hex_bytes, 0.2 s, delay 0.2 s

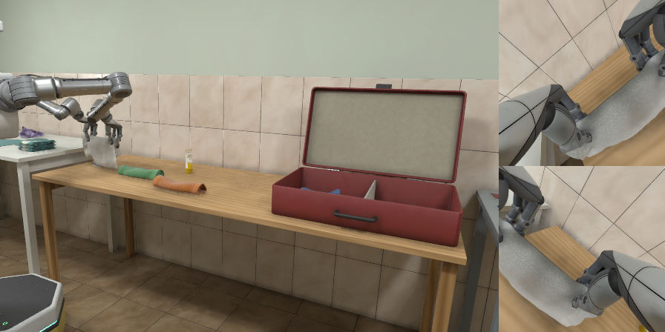R -790 348 2128, 0 100 1, 34 -1 94, 8, tips 15 33 135, 27 57 137, 6 57 137, -11 53 133. L -953 347 2205, 0 100 1, -52 1 -85, 7, tips 15 -31 135, 26 -54 136, 9 -55 137, -12 -54 132. Base. Camera 518, 1 22 98, 100 -3 0

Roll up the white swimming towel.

8226C9931800800800FFF80080080080080080080080080080080080082593D935800800800FFF800800800800800800800800800800800800800800800
